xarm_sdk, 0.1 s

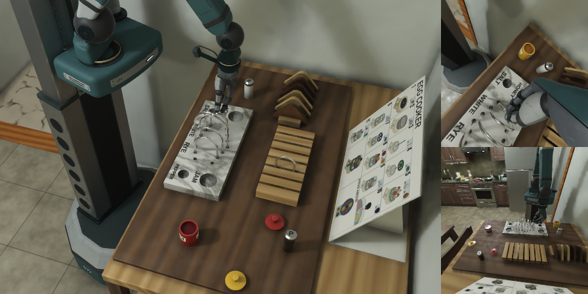R 427 99 114, 12 -59 -80, -19 77 -60, 1, tips 15 39 125, 21 54 126, 4 56 126. Base. Camera 1046 -739 1066, -40 55 -73, 81 59 0
arm.set_servo_cartesian([426.7, 98.6, 113.6, -142.9, -0.9, -166.8])
arm.set_gripper_position(12)
arm.move_thumb(15.2, 38.5, 124.8)
arm.move_index(21.5, 54.0, 126.2)
arm.move_middle(4.2, 55.8, 125.6)
base.move(0.0, 0.0, 0.0)

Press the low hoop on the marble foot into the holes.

arm.set_servo_cartesian([426.9, 94.7, 116.4, -143.1, -0.5, -162.3])
arm.set_gripper_position(0)
arm.move_thumb(15.2, 41.7, 124.7)
arm.move_index(21.4, 50.3, 126.1)
arm.move_middle(4.3, 52.6, 125.5)
